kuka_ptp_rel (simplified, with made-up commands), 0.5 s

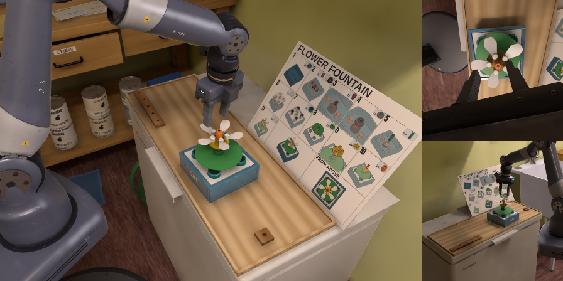R joints 30 32 84 7 67 -111, 462 -199 213, 2 12 -99, 98 -21 0, 46. Torso joints 508. Base. Camera -121 -560 746, 63 40 -67, 54 -84 0

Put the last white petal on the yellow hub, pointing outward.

PTP_REL {A1 1.09, A2 -4.05, A3 -1.84, A4 -6.53, A5 3.83, A6 1.57}
GRIP(99.8)
